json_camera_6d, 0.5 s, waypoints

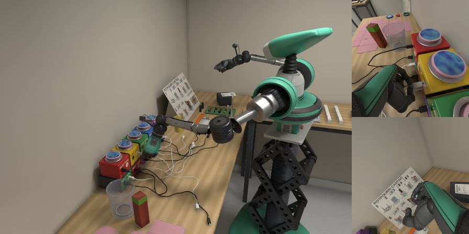R 275 -327 1891, -81 58 -6, -25 -25 93, 16, tips 17 25 107, 17 69 108, 7 44 74, -10 40 66, -21 39 60. L -167 205 1426, -36 65 67, 20 -65 73, 0, tips 16 -37 105, 20 -52 107, 7 -45 62, -10 -43 56, -22 -41 51. Base. Camera 895, -4 -90 -43
{"right": {"position": [0.275, -0.327, 1.891], "rotation": [-0.530, -0.770, -0.355, -0.254, -0.254, 0.933], "gripper": 0.016, "thumb": [0.017, 0.025, 0.107], "index": [0.017, 0.069, 0.108], "middle": [0.007, 0.044, 0.074], "ring": [-0.010, 0.040, 0.066], "little": [-0.021, 0.039, 0.060]}, "left": {"position": [-0.167, 0.205, 1.426], "rotation": [-0.913, -0.395, -0.106, 0.198, -0.653, 0.731], "gripper": 0.000, "thumb": [0.016, -0.037, 0.105], "index": [0.020, -0.052, 0.107], "middle": [0.007, -0.045, 0.062], "ring": [-0.010, -0.043, 0.056], "little": [-0.022, -0.041, 0.051]}, "base": [0.000, 0.000, 0.000]}

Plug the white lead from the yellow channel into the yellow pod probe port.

{"right": {"position": [0.274, -0.326, 1.892], "rotation": [-0.531, -0.770, -0.354, -0.254, -0.254, 0.933], "gripper": 0.016, "thumb": [0.017, 0.025, 0.107], "index": [0.017, 0.069, 0.108], "middle": [0.007, 0.044, 0.074], "ring": [-0.010, 0.040, 0.066], "little": [-0.021, 0.039, 0.060]}, "left": {"position": [-0.180, 0.202, 1.432], "rotation": [-0.912, -0.397, -0.104, 0.201, -0.653, 0.730], "gripper": 0.000, "thumb": [0.020, -0.049, 0.098], "index": [0.021, -0.040, 0.099], "middle": [0.007, -0.044, 0.063], "ring": [-0.010, -0.043, 0.056], "little": [-0.021, -0.041, 0.051]}, "base": [0.000, 0.000, 0.001]}
